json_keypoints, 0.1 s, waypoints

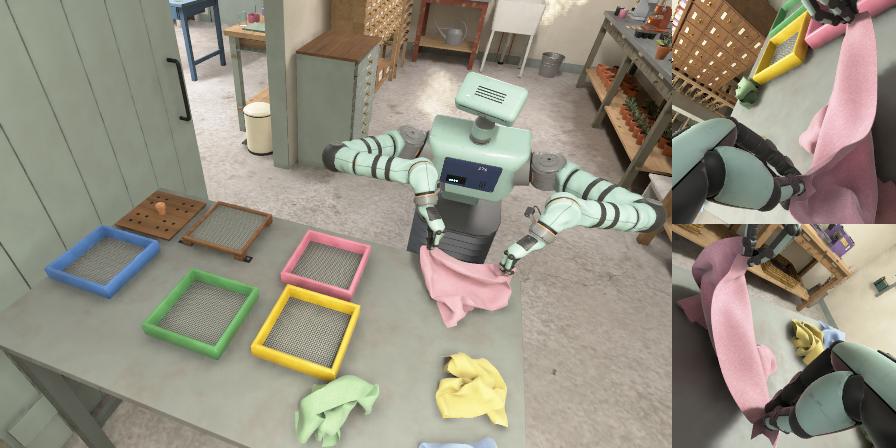R 531 -73 127, 7 0 -100, 77 63 5, 0, tips 10 34 105, 15 41 105, 4 43 106. L 560 135 127, 6 0 -100, -73 68 -5, 0, tips 16 -40 104, 17 -48 105, 4 -33 101. Base. Camera 1404 -91 858, -74 -22 -63, -32 94 4
{"right": {"points": [523.5, -72.3, 246.4, 523.5, -79.0, 126.2, 539.0, -66.4, 127.1], "thumb": [10.1, 34.3, 105.1], "index": [15.2, 41.3, 105.0], "middle": [4.1, 43.1, 105.8]}, "left": {"points": [552.5, 135.8, 247.0, 552.9, 142.0, 126.7, 567.5, 128.4, 127.7], "thumb": [15.8, -39.6, 103.5], "index": [17.3, -48.0, 105.5], "middle": [4.2, -32.9, 101.3]}, "base": [0.0, 0.0, 0.000]}

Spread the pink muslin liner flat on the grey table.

{"right": {"points": [536.7, -89.2, 279.9, 540.8, -95.7, 159.7, 556.7, -82.5, 161.4], "thumb": [14.4, 54.4, 96.8], "index": [16.6, 28.6, 99.7], "middle": [3.9, 36.7, 102.7]}, "left": {"points": [560.5, 127.1, 280.1, 559.9, 133.7, 159.9, 574.3, 119.8, 160.7], "thumb": [17.2, -66.5, 87.4], "index": [16.1, -27.3, 95.4], "middle": [4.1, -29.9, 99.0]}, "base": [0.0, 0.8, -0.001]}
